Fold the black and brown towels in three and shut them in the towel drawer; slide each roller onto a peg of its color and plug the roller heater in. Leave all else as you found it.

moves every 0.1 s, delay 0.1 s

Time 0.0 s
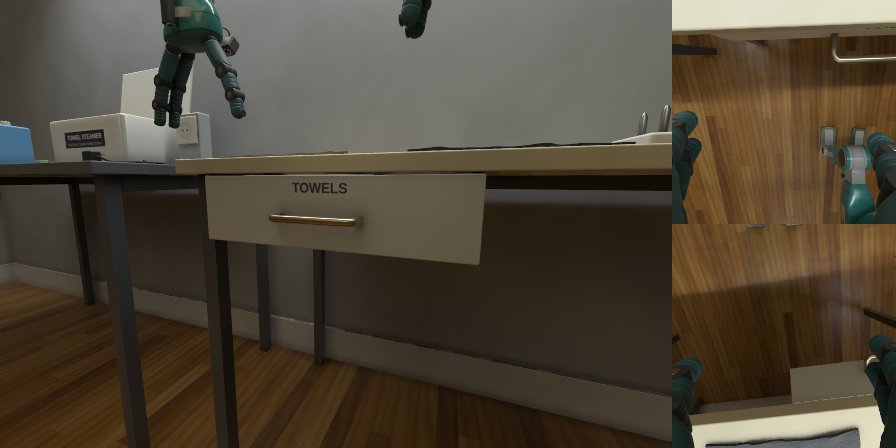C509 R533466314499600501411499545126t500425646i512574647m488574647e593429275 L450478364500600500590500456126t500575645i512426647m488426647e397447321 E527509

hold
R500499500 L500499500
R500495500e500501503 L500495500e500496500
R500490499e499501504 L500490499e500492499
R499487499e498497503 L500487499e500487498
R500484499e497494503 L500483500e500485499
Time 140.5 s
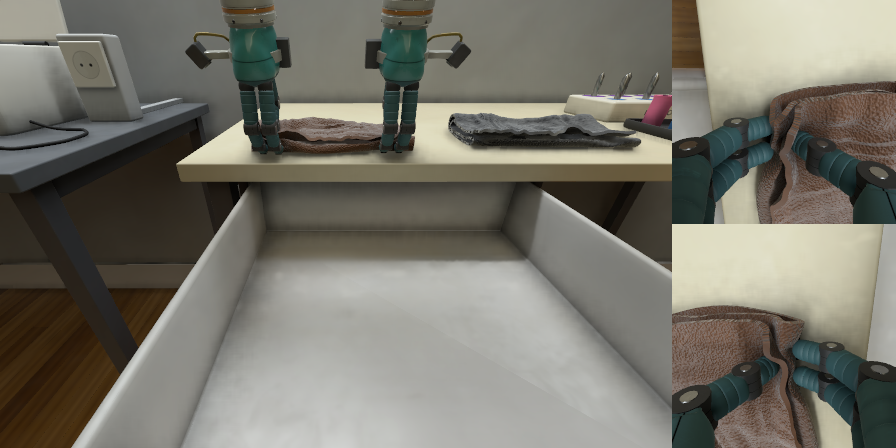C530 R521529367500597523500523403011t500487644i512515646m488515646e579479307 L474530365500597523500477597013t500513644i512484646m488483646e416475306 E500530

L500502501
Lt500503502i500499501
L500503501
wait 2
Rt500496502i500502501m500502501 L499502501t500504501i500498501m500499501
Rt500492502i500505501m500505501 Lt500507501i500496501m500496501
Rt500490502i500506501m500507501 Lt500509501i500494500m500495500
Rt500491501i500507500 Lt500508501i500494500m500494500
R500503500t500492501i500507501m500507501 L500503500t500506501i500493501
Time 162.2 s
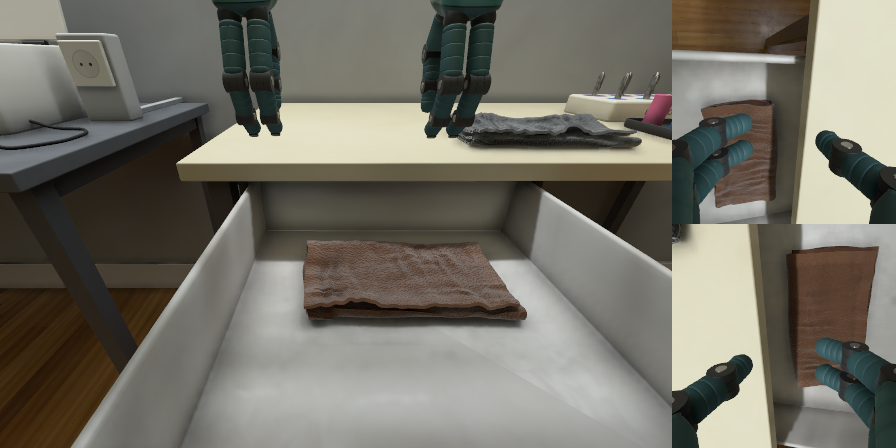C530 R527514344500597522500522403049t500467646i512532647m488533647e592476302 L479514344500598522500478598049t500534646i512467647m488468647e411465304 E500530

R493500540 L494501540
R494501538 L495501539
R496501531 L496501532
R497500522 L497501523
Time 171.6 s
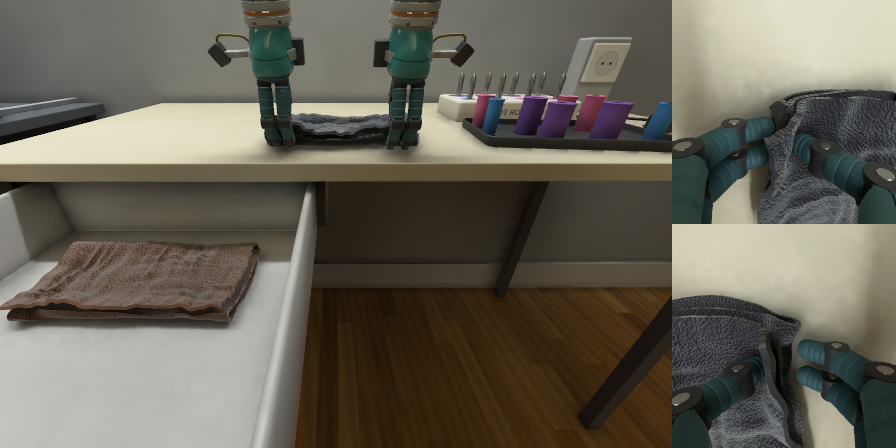C530 R524529373500597523500523403024t500478645i512520645m488519645e577480307 L478529373500597522500478597001t500508638i512489641m488489641e424472308 E500530

Ri500508502m500509502 Lt500524509i500483506m500483506
Rt500496501i500508502m500509502 Lt500518505i500492502m500492502
Lt500511502m500495501
Rm500508502 Lt500505501i500495501m500496501
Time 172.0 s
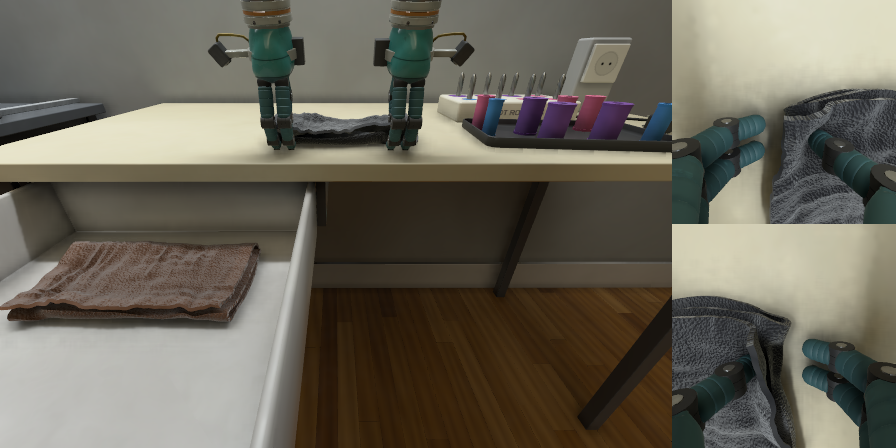C530 R524529373500597523500523403033t500472646i512523646m488522646e577480307 L478529374500597523500477597038t500532647i512477646m488477646e424472308 E500530

R500504499t500505499i500500501m500500501 Lt500493498i500501500m500502500
Rt500520493i500488497m500488497 L500503500t500475492i500513496m500513496
R500503499t500535484i500475491m500476491 Lt500460482i500525491m500525490
Rt500541475i500467484m500468484 Lt500456473i500533484m500533484
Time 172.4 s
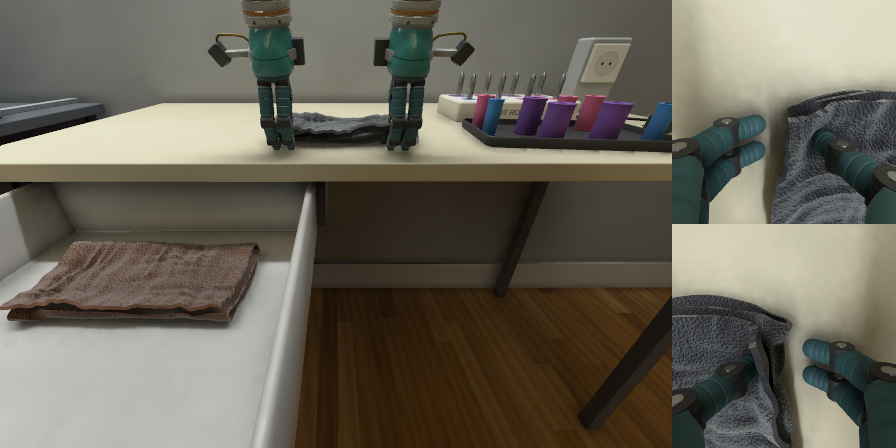C530 R524529373500597523500523403018t500483643i512517645m488517645e577480307 L478530373500597523500477597019t500520644i512484644m488483645e424473308 E500530

R500501500t500488505i500508503m500509503 Lt500510505i500490504m500491504
Rt500482508i500513505m500513505 L500501500t500517508i500485505m500485506
R500502501t500479508i500515505m500515505 Lt500520508i500483505m500483506
Rt500483505i500508502m500507502 L500503501t500516505i500492502m500491502
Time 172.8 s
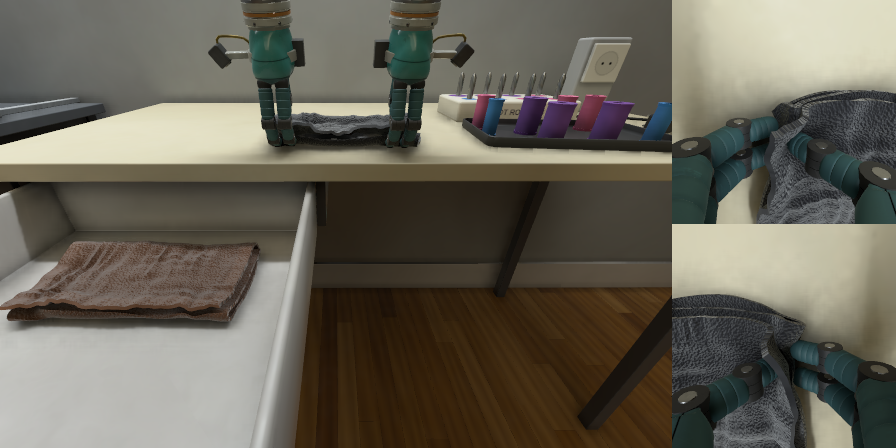C530 R524529373500597523500523403019t500482644i512518646m488518646e577480307 L478530374500597523500477597019t500519644i512482646m488482646e425472308 E500530

Rt500502500i500499500m500499500 Lt500498500i500502500m500502500
Rt500521493i500488497m500488497 L500504500t500478493i500513497m500514496
Rt500537483i500476491m500477491 Lt500462482i500525491m500526490
R500503500t500542473i500469484m500469485 L500502500t500459473i500531484m500531484
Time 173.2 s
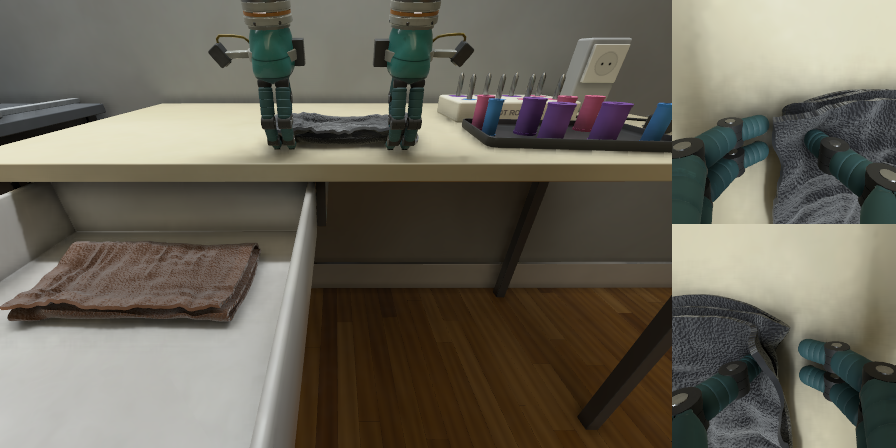C530 R524529373500597523500523403012t500485644i512514645m488514645e577480307 L478530374500597523500477597011t500515644i512486645m488487645e425473308 E500530

Rt500530479i500474486m500475487 Lt500473483i500523489m500522489
R500502499t500526483i500478489m500479490 L500502500t500480488i500518492m500517492
Rt500523486i500481491m500482492 Lt500481490i500516493m500515493
R500503500t500521488i500483492m500484493 Lt500483491i500515494m500514494
Rt500519490i500484493m500486494 Lt500484492i500513494m500513495
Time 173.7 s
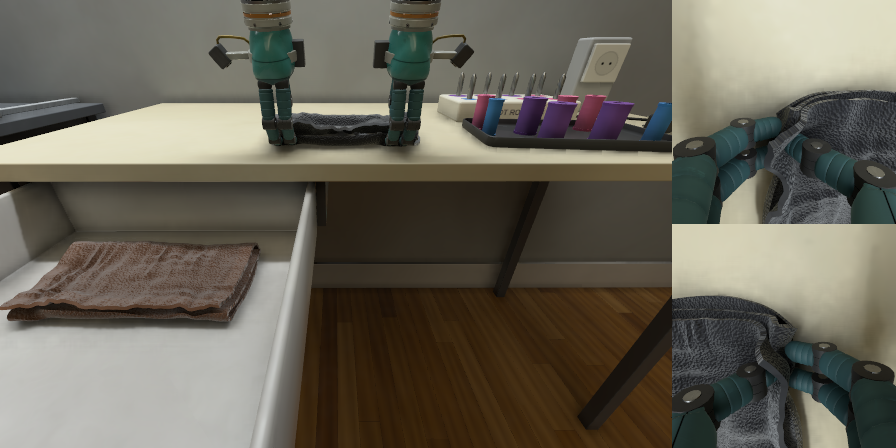C530 R524530373500597523500523403000t500491641i512509644m488509643e577481307 L478530374500597523500477597000t500508641i512490644m488492644e425473308 E500530

Rt500517491i500486494m500488495 Lt500486494i500512495m500511496
Rt500515493i500488495m500489496 L500503501t500488495i500510496m500509497
Rt500513494i500490496m500491497 Lt500491496i500509497m500508497
Rt500523487i500481491m500482492 L500503500t500480489i500518492m500517492
Rt500532477i500473485m500474486 Lt500469477i500528484m500527485
Rt500533476i500472484m500473485 Lt500468476i500529483m500528484
Lt500468476
hold
hold
L500502500t500468476
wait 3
R500499500 L500498500
R500493500 L500492499
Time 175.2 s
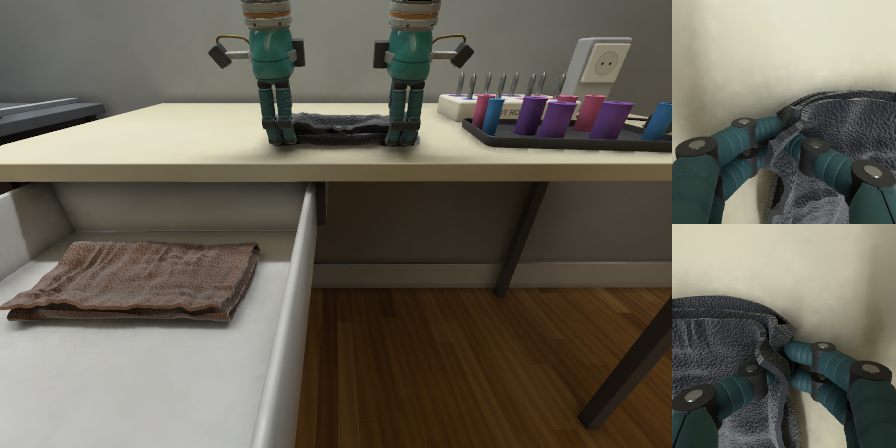C530 R524529373500597523500523403000t500492642i512508644m488508644e577480307 L478529373500597523500477597000t500507642i512491644m488492644e424472308 E500530

R500486499 L499485498
R500480498 L499480497
R500477497500501500500 L499478496500500501500
R499477495 L500478494
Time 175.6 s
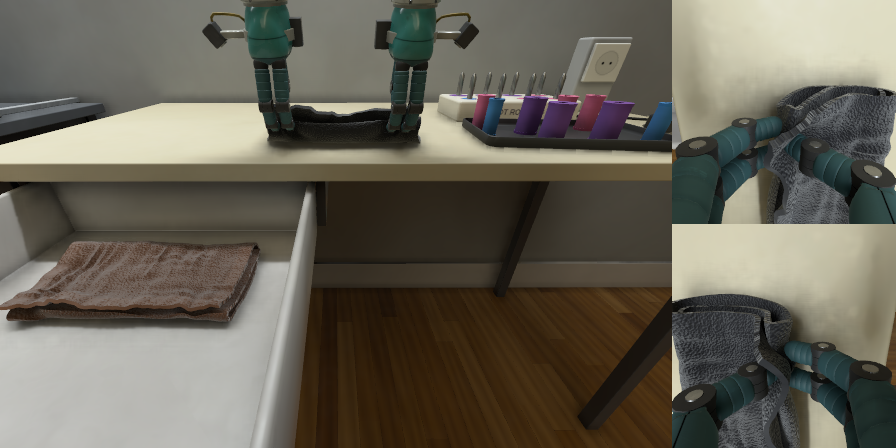C530 R524521372500597523500523403000t500492642i512508644m488508644e577477307 L477522372500597523500477597000t500507642i512491644m488492644e423469308 E500530

R499479492499500500500 L500479492499500500500
R500480491 L500480490
R500481489498500500500 L500481489499500500500
R500482488 L500482488498500500500
